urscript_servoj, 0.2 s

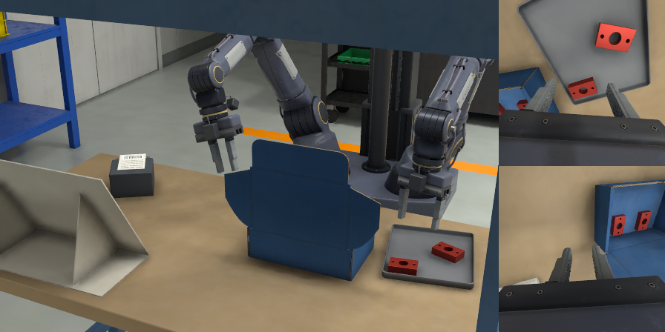R joints -4 25 -5 77 0 70 -3, 540 -211 182, 14 31 -94, -4 95 30, 30. L joints -13 18 -15 101 -16 55 -10, 469 250 106, 13 -4 -99, 27 96 0, 76. Torso joints 410. Base. Camera 1926 562 860, -82 -42 -39, -45 89 -1
servoj([-0.0691, 0.4320, -0.0811, 1.3422, -0.0007, 1.2294, -0.0501]) # right
rq_move(184) # right
servoj([-0.2280, 0.3128, -0.2677, 1.7541, -0.2770, 0.9563, -0.1705]) # left
rq_move(80) # left
set_torso([0.410])
set_base([0.000, 0.000, 0.0000])

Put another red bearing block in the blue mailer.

servoj([-0.0696, 0.4323, -0.0813, 1.3419, -0.0015, 1.2293, -0.0493]) # right
servoj([-0.1126, 0.2405, -0.2877, 1.8430, -0.2672, 0.9015, -0.3676]) # left
set_base([0.000, 0.000, -0.0002])
